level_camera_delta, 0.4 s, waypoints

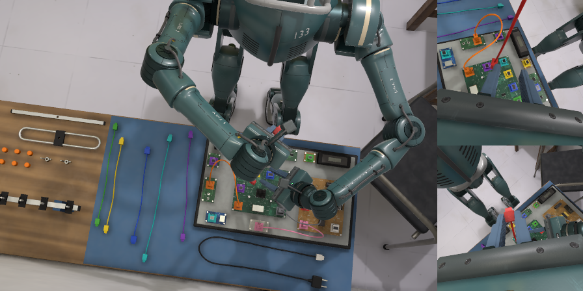R 148 1033 249, 38 79 48, 79 -1 -61, 17. L 156 1255 174, -56 71 44, 62 0 79, 34. Base. Camera 1420, 1 98 21, 100 -1 0

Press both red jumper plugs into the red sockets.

R500500500500500500483 B500500500
